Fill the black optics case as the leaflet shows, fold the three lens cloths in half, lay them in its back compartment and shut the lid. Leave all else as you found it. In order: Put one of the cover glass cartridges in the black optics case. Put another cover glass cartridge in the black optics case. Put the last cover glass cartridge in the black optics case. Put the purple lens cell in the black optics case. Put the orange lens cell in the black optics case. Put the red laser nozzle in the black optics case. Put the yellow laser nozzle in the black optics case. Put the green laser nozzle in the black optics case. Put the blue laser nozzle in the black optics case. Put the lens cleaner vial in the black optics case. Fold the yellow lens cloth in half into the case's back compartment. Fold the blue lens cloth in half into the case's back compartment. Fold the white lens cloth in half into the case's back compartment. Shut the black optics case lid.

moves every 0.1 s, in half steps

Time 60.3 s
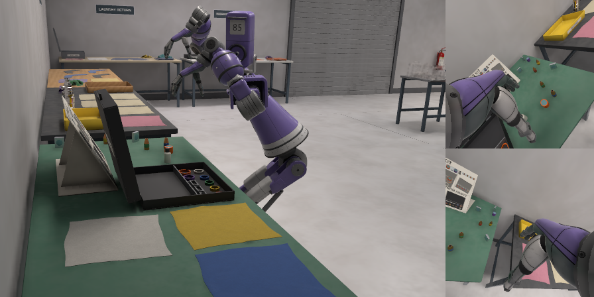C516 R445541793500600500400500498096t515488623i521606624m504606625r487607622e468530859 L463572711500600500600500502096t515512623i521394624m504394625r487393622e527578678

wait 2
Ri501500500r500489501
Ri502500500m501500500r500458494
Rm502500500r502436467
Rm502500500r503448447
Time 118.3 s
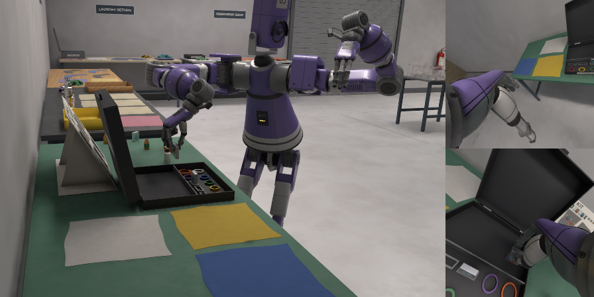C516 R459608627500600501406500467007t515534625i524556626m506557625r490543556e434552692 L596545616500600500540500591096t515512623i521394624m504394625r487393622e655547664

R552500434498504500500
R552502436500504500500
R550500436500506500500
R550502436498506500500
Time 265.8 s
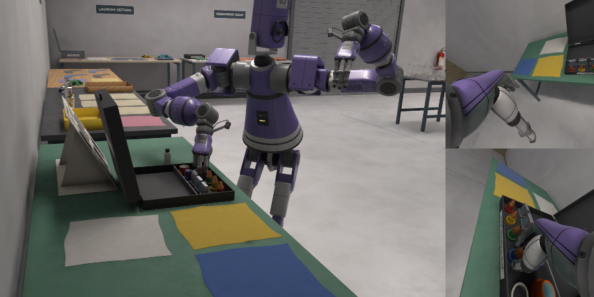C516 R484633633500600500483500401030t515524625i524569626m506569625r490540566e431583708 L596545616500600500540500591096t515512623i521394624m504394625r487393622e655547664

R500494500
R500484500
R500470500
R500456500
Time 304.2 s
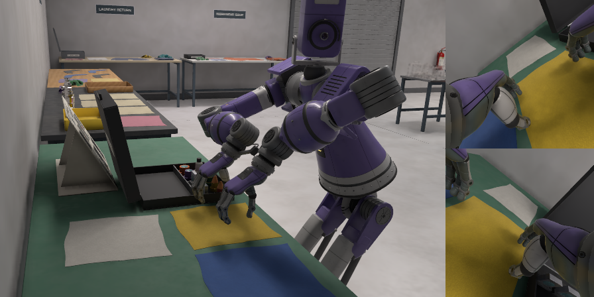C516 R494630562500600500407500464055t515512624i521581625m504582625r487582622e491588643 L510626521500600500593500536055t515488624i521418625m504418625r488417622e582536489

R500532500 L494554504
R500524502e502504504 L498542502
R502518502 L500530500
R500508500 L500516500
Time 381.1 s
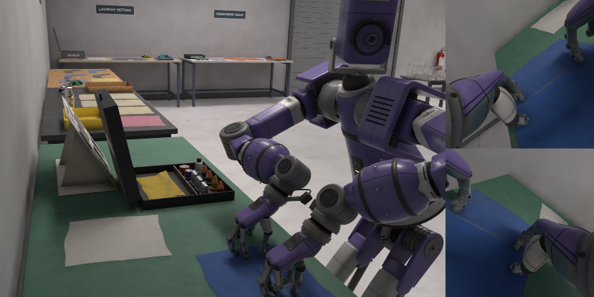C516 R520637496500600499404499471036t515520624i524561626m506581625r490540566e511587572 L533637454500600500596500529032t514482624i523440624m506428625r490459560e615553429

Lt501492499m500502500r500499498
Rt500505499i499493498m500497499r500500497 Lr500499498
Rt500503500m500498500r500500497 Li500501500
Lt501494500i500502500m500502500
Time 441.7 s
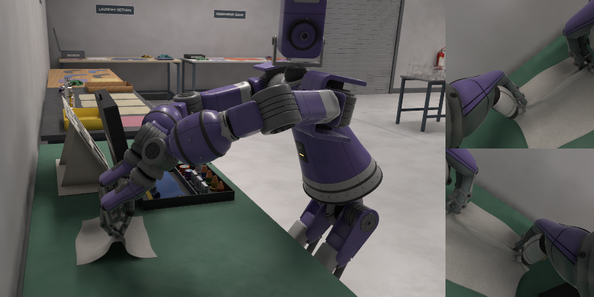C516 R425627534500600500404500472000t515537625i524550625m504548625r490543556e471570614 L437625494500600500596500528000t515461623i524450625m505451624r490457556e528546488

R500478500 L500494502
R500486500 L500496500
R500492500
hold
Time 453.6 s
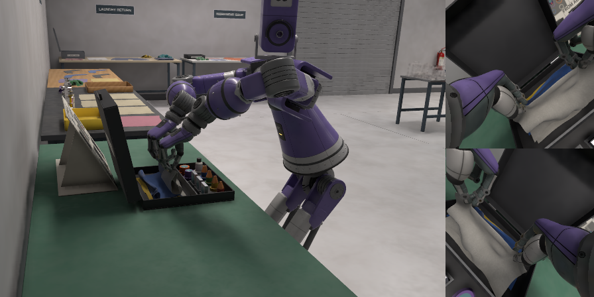C516 R444619627497600498418497442000t516537625i524550625m504548625r490543556e458567718 L458615588497600499598503521000t515461623i524450625m505451624r490457556e537536550

R496504498 L496502498
hold
hold
hold
R496502500 L498504498
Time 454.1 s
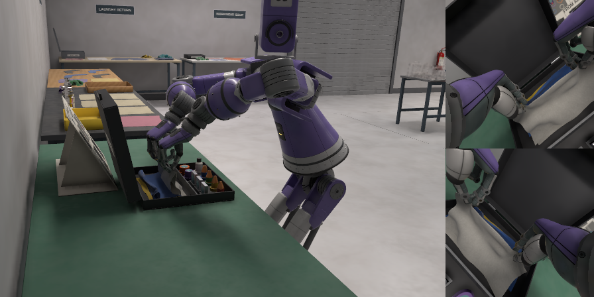C516 R443619627497600498418497442000t516537625i524550625m504548625r490543556e458568718 L458615588497600499598503521000t515461623i524450625m505451624r490457556e537536550

R494506498 L494508496
R490510496 L488512494
R486512495498500502500 L482516493500500502500
R484514493 L478522491
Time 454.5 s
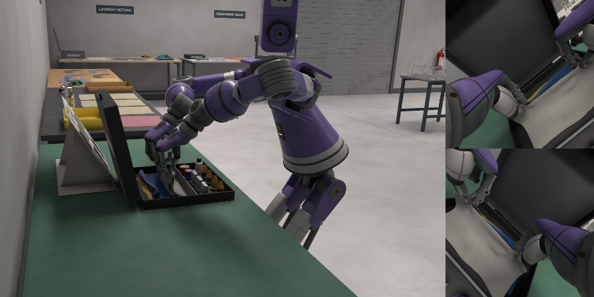C516 R441621626497600497418496442000t516537625i524550625m504548625r490543556e458569718 L455617587496600499598504521000t515461623i524450625m505451624r490457556e535537551

R482518493 L476524491498500502500
R482520491500498502500 L474526491
R482520493e500502492 L474526491500500502500
R482520493 L476528491
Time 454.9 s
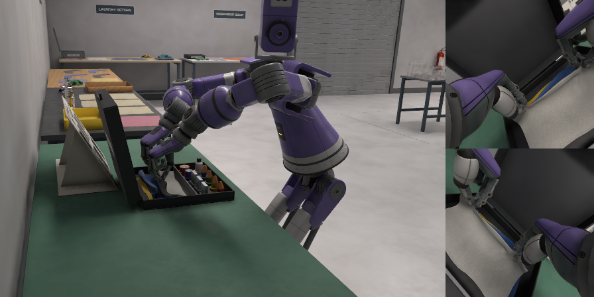C516 R437625625496600497419495442000t516537625i524550625m504548625r490543556e458570716 L450623585495600499598505521000t515461623i524450625m505451624r490457556e531540552

R482520495 L478528491
R488520496 L482526493
R492518496 L488522494
R496514498 L492518496
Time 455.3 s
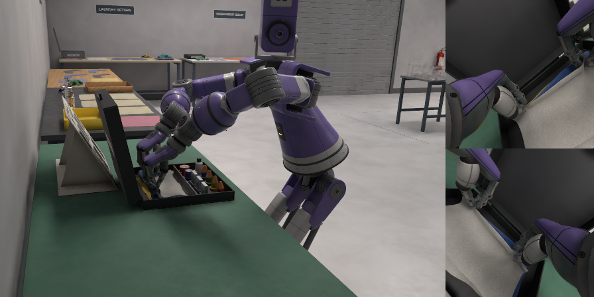C516 R434629624496600497419495442000t516537625i524550625m504548625r490543556e458572715 L446628583495600499598505521000t515461623i524450625m505451624r490457556e528544553

R498510498 L494514498
hold
R500502500
hold
L500500498
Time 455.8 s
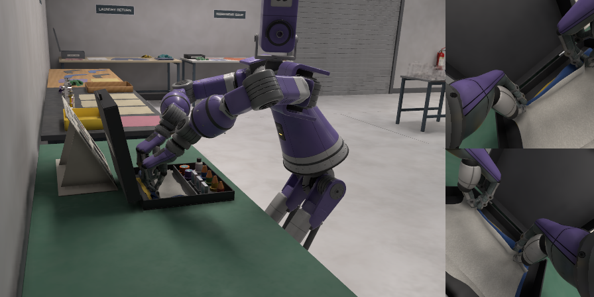C516 R434630623496600497419495442000t516537625i524550625m504548625r490543556e459573715 L445630583495600499598505521000t515461623i524450625m505451624r490457556e527545554

hold
hold
R500500500498502504500 L500500500498500504500t501489496m500505497
R500500500494502506500t501511496i499498499m502498498r500499502 L500498500498500508500t501494498i499501499m501500499r500501502
R502500502490502510500t500499498i500509500m502510499r500499505 L502498500497498514500t500504500i500491500m501490500r500502506
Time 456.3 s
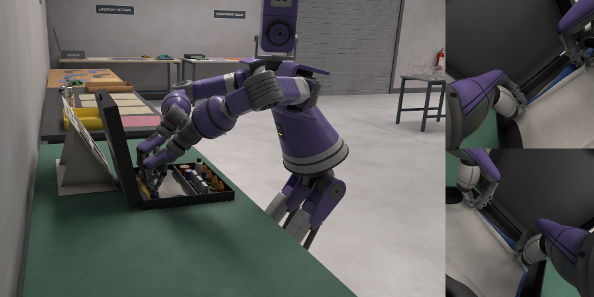C516 R434630623493600495418492443000t516537625i524551625m504548625r490543556e459573715 L445630583492600498597508521000t516461623i524449625m506451624r490457556e528546553

R502498502489502516500t499490499i500513500m502518500r500498509 L502498500497500518500t499511501i500485501m500483501r500501507
R502500502489504520500t498487500i500515500m501518500r500498508 L502500500495500522500t499513501i500484500m500483501r500500507
R502500502485504523500t499489501r500499505 L502500500495500526500i500490500m500490501r500501505
R502500502483502523500t500496500i500505500m500504500r500500502 L500498498495500528500e516526491
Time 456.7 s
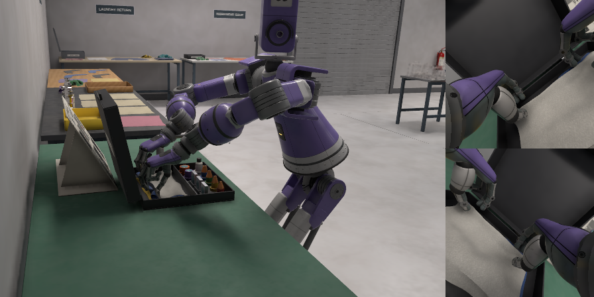C516 R434630623479597487419475446024t515527624i524566625m506567625r490540565e460578719 L445629583476597495595524521024t515472624i524434625m506433625r490459564e532552550

R502500502485502523500r500500501 L500498498493500528500t500501500r500501502e512518494
R502500502487504520500 L500498502495500526500e504512498
R502500500489504518500 L502500500497500522500
R500500500491502514500 L500498500497500516500e500504500
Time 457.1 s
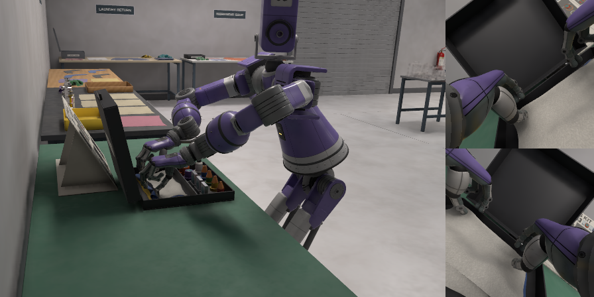C516 R434629623464591477423458452025t515527624i524567625m506567625r490540566e463583721 L444628583458591491588543520025t515473624i524433625m506433625r490460566e534555549

R502502500492500508500 L502500500496500510500
R500500500496500504500 L500500502498500506500
L500502500
hold
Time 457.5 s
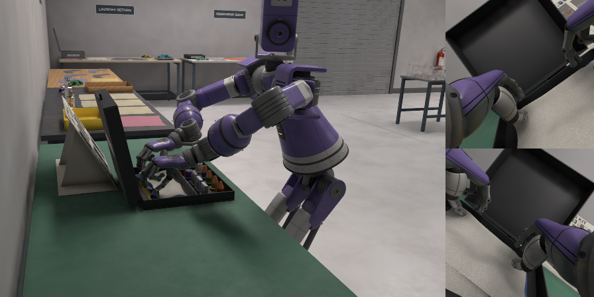C516 R434629623460588475425453453025t515527624i524567625m506567625r490540566e464585722 L444628583454588490586547519025t515473624i524433625m506433625r490460566e533556549

hold
R498500498 L498500498e494490502
R492502498e496494496 L496502498e488486506
R488502496 L492504498e486488506
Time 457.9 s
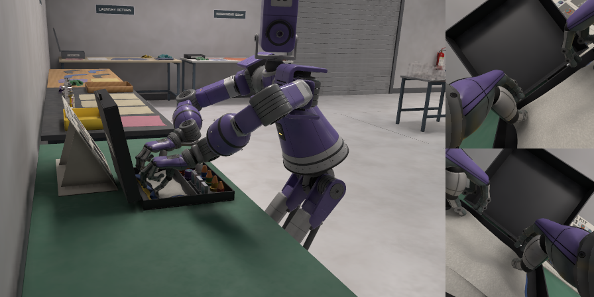C516 R433630623460588475425453453025t515527624i524567625m506567625r490540566e463585721 L443629582454588490586547519025t515473624i524433625m506433625r490460566e532555550

R484502495 L490504496e488490506
R482502493 L490504494500500498500
R482500493 L490502494
R486502497 L492504496
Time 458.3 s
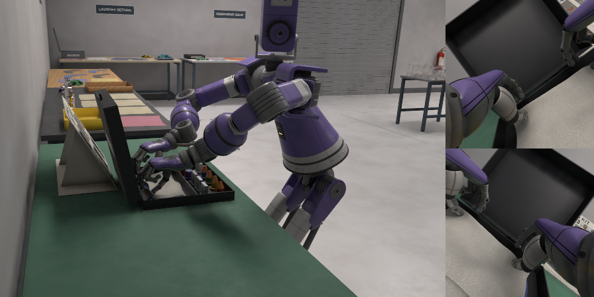C516 R429630622461588475425453453025t515527624i524567625m506567625r490540566e463584720 L441629581455588490586547519025t515473624i524433625m506433625r490460566e530553551

R490500496 L494502500
L498502500
hold
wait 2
R500502500
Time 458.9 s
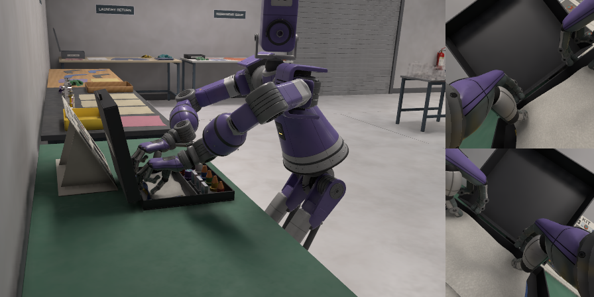C516 R428630621461588475425453453025t515527624i524567625m506567625r490540566e463584720 L441630581455588490586547519025t515473624i524433625m506433625r490460566e530554551

L500502500
R500504500
L500502500
R500504500 L500502500
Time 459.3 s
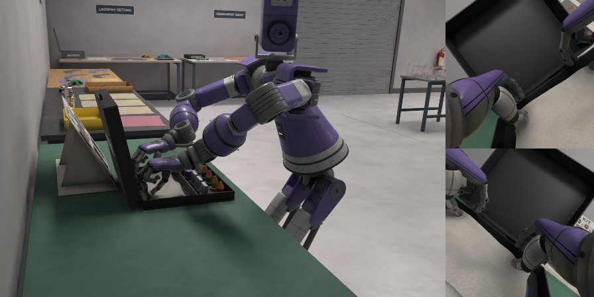C516 R428631621461588475425453453025t515527624i524567625m506567625r490540566e463584720 L441630581455588490586547519025t515473624i524433625m506433625r490460566e529554552

R500504500 L500504500
hold
R500502500 L500502500
R500504500 L500504500
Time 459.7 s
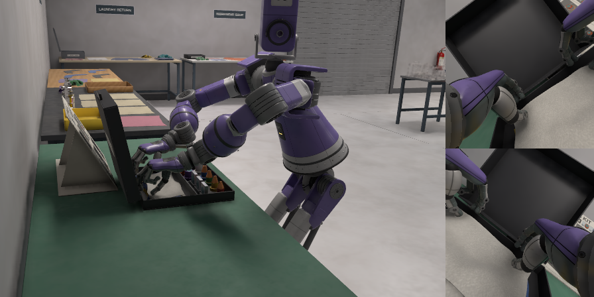C516 R428631621461588475425453453025t515527624i524567625m506567625r490540566e463584720 L441631581455588490586547519025t515473624i524433625m506433625r490460566e529554552

hold
R500502500
hold
hold
R500494500 L500494500
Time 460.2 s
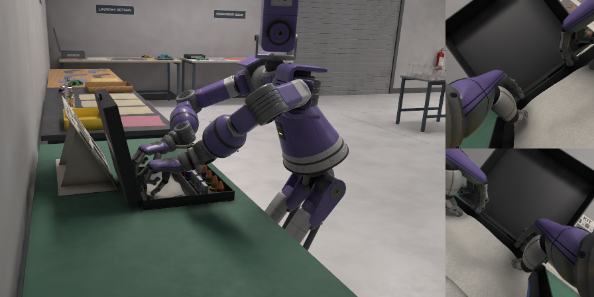C516 R428632621461588475425453453025t515527624i524567625m506567625r490540566e463585719 L441631581455588490586547519025t515473624i524433625m506433625r490460566e529554552

R502484502502500500500 L500484500
R502472502 L504474500500502500500
R506466504 L508468502500502498500
R512462512502498496500 L518462501502504494500
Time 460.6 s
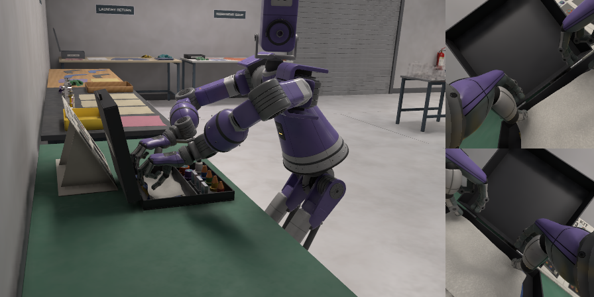C516 R429626622461589475425454452025t515527624i524567625m506567625r490540566e462583720 L442625581455589490587546518025t515473624i524433625m506433625r490460566e531551551

R519460519506496492500 L530460501502508492500
R523458521508496492500e489462522 L538460503502510490500
R525460523508496490500e491462520 L538462503502510488500
R523466521506496490500e495468520 L534468503504510488500
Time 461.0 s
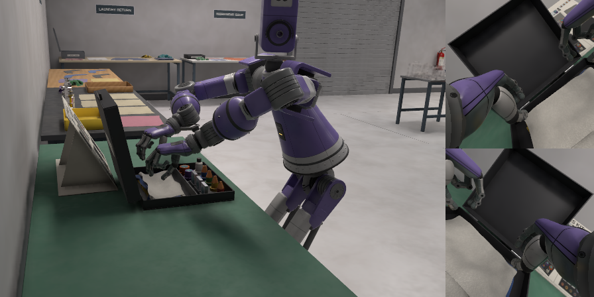C516 R434617627468592479424461448025t515527624i524567625m506567625r490540566e461576725 L450617582461592494591539512025t515473624i524433625m506433625r490460566e539543548

R519468519506496492500 L528470503502510490500
R514478513506496494500 L522480503502506492500
R508484508504498496500 L514486501502504496500
R504492504 L508494500
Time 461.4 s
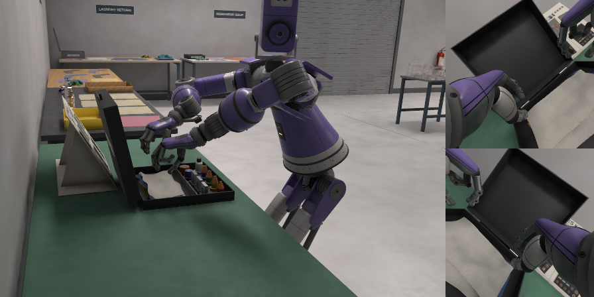C516 R437613629471594481424466445025t515527624i524567625m506567625r490540566e460571728 L454613583465594497593535509025t515473624i524433625m506433625r490460566e545538547

hold
L500500500500500498500
hold
hold
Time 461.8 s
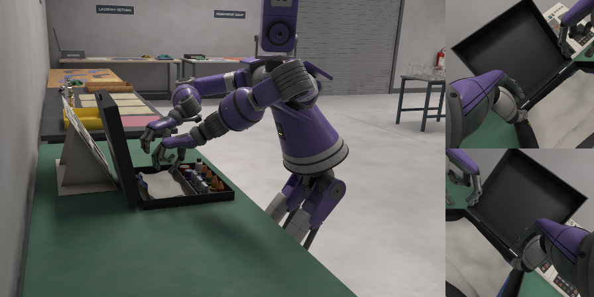C516 R437613630472594481424466445025t515527624i524567625m506567625r490540566e460571728 L455613583466594497594534509025t515473624i524433625m506433625r490460566e545537547

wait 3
Lt515496501i501488501m500495502r500500501
Lt539476492i502461497m500476505r500501516
Lt550457477i502444487m499444498r497475547
Lt537442461i501440473m498431484r493423547
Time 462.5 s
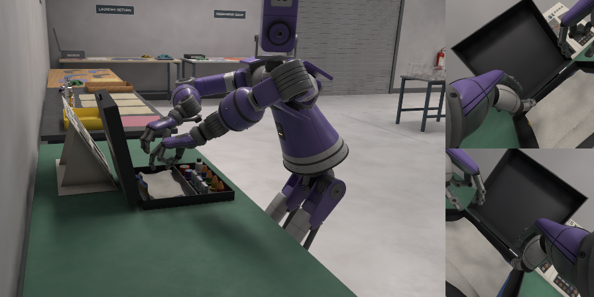C516 R437613630472594481424466445025t515527624i524567625m506567625r490540566e460571728 L454613583466594497594534509036t552454618i526398623m507408630r490460586e545537547

Lt504441455i500463478m498441474r493402518
Lt493462469r496423489
Lt488483487i500494495m499492493r499466482
Lt496500501i497507507m499508507r500488491
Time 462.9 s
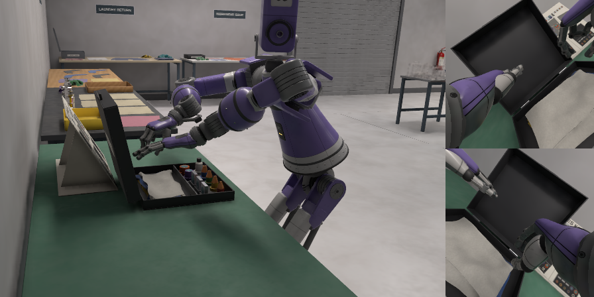C516 R437613630472594481424466445025t515527624i524567625m506567625r490540566e460571728 L454613583466594497594534509028t561398574i526360601m505350606r483363604e545537547

Lt496513510i491537524m499547521r500517511
Lt489527514i491570527m500589501r504571513
Lt477540509i495578516m502592464r507597481
Lt467545499i499558501m503558453r506576454
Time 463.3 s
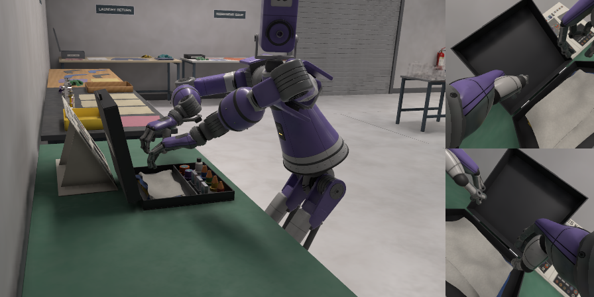C516 R437613630472594481424466445025t515527624i524567625m506567625r490540566e460571728 L454613583466594497594534509000t548422588i517422629m504438612r486428615e545537547

Lt475532493i501530495m502518467r504532452
Lt486518494i500509498
Lt494504495i500503499m500501494r500500492
Lt497503498i500504499m500500495r500500497
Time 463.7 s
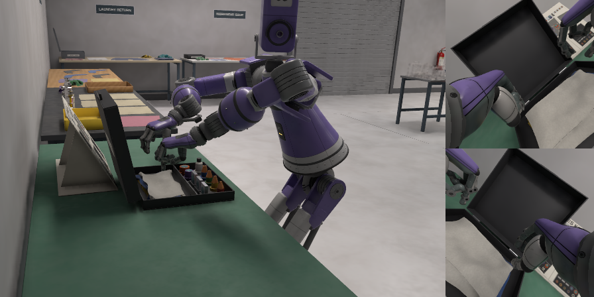C516 R437613630472594481424466445025t515527624i524567625m506567625r490540566e460571728 L454613583466594497594534509000t523454581i517450625m506457578r490460568e545537547

Rt515504501i501511501m500505502r500500501 Li500502499
Rt539524492i502536498m500522505r500499516
Rt550543477i502557487m500556498r497525547
Rt537557461i502562473m498569485r493577547
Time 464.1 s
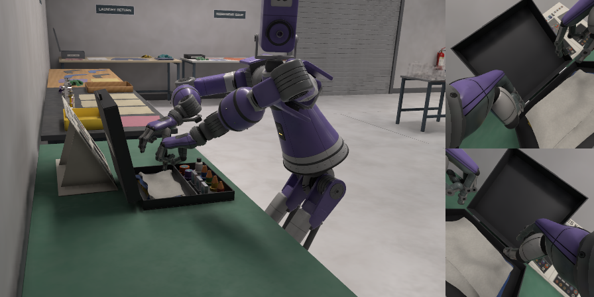C516 R437613630472594481424466445035t552546618i526600624m506591630r490540586e460571728 L454613583466594497594534509000t521456580i518454624m506456574r490460566e545537547

Rt504559455i500539477m498556478r493598519
Rt487540469i500518486m498529482r496578489
Rt488518487i500505494m499511490
Rt496500502i497492507m499499500r500510491
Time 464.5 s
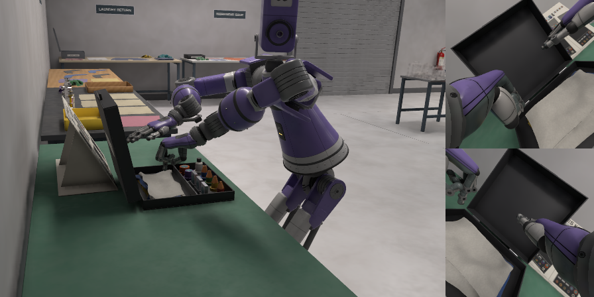C516 R437613630472594481424466445026t558603574i527641600m504647608r483638604e460571728 L454613583466594497594534509000t521456580i518454624m506456574r490460566e545537547

Rt498485510i491462524m499458518r500483511
Rt490472513i491432526m500412503r503430513
Rt478460508i495426513m502405467r506404481
Rt469457497i499446500m503439453r507423454
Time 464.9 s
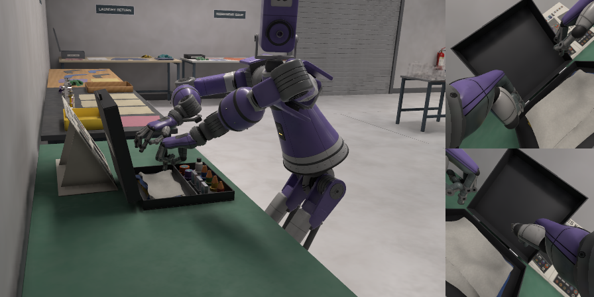C516 R437613630472594481424466445000t547578588i517577629m504563613r486573616e460571728 L454613583466594497594534509000t521456580i518454624m506456574r490460566e545537547

Rt476469493i500472496r504467452
Rt484481495
Rt494493498i500495498m500499494r500500492
R500500502t498497499i500498499m500500495r500500497
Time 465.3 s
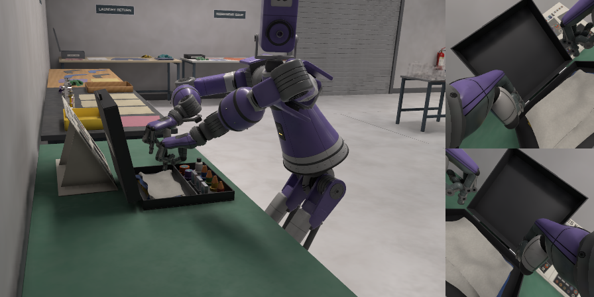C516 R437613630472594481424466445000t523546581i517550625m506543578r490540568e460571728 L454613583466594497594534509000t521456580i518454624m506456574r490460566e545537547

R496496508496500498500t498498499i500498500 L502496492504500502500
R493490514492498496500 L505490484508502504500
R489484522486498495500 L507482474512502506500
R487480530482498495500 L509478466518502507500
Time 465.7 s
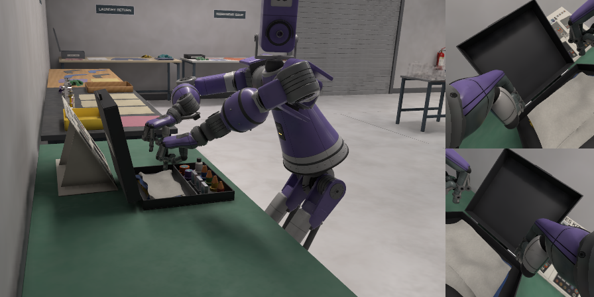C516 R436611632474593475423464447000t521544580i517547624m506543574r490540566e462571733 L455611580464593503593536510000t521456580i518454624m506456574r490460566e550538545

R482474543476496493500 L512474456524502509500
R478470547472496491500 L514470449526502511500
R476466551470496489500e537482577 L514468445528504511500
R476468549472496489500 L514468445528504511500
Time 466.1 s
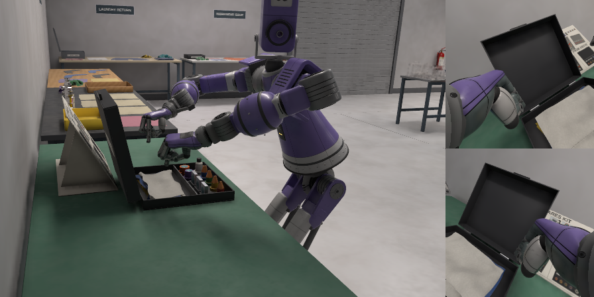C516 R432605641481588457422460452000t521544580i517547624m506543574r490540566e468569749 L458605570457588520590540515000t521456580i518454624m506456574r490460566e565543542

R474468551472496489500 L514468445528504511500i500498501
R476470551470496489500 L514468445528504511500
R476468549470496489500 L514468447528504511500
R476468549470496489500 L514468447530502511500
